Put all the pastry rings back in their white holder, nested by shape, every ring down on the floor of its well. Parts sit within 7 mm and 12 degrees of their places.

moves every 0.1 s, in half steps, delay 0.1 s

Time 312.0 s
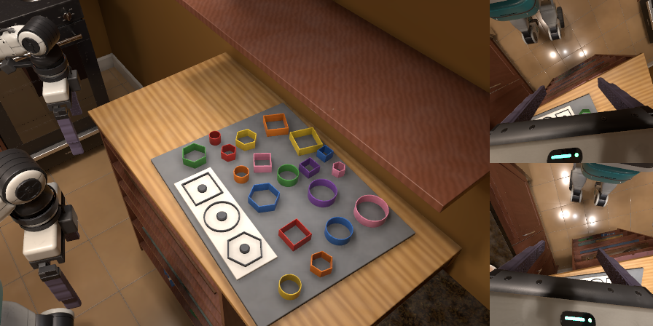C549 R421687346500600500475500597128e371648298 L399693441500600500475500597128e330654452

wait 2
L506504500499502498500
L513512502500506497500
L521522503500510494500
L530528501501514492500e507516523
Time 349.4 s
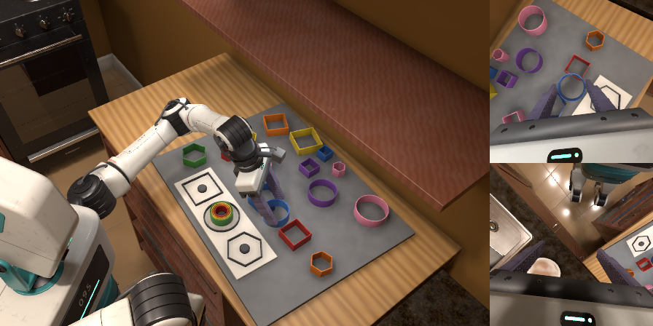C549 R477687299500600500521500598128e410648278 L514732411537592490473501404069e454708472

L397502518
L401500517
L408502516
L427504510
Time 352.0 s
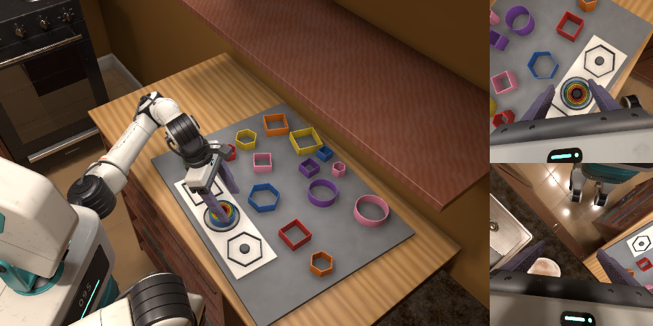C549 R477687299500600500521500598128e410648278 L492736418537593490473500404088e438713482

L603500528
L607500529e536492480
L607500529e539492477
L609498528e545494472
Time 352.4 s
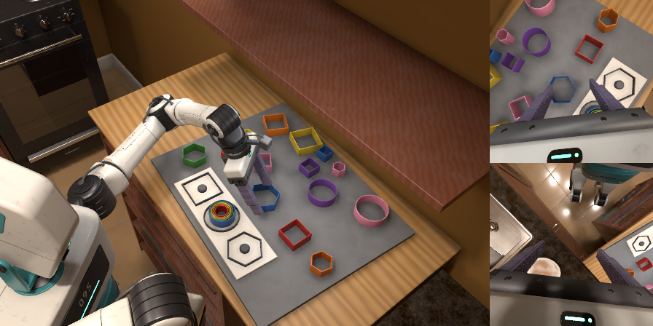C549 R477687299500600500521500598128e410648278 L515736424535593489473499404087e445712478

L609500528502500499500e548490467
L606500528
L603500528
L596502526
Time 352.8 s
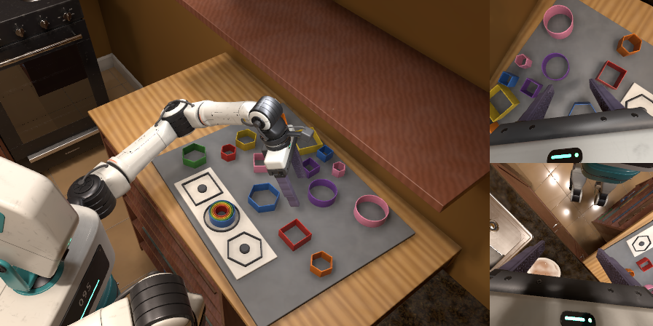C549 R477687299500600500521500598128e410648278 L541736430535593489473499404087e459709468

L578508520
L554512514
L529508509
hold
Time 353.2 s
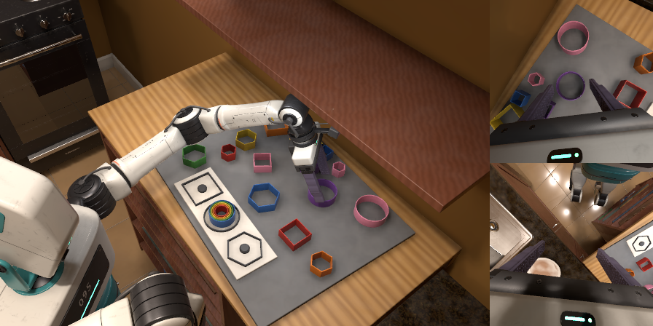C549 R477687299500600500521500598128e410648278 L553738433535593490473500404087e465708462

hold
hold
L502528499
L502550499500498500487
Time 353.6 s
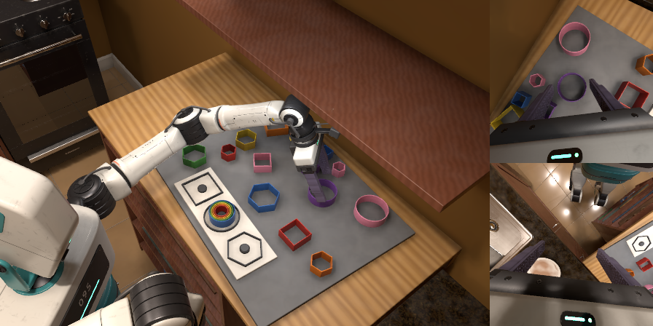C549 R477687298500600500521500598128e410648278 L554741433536593490473500404087e465709463

L501538502
L500514500
hold
hold
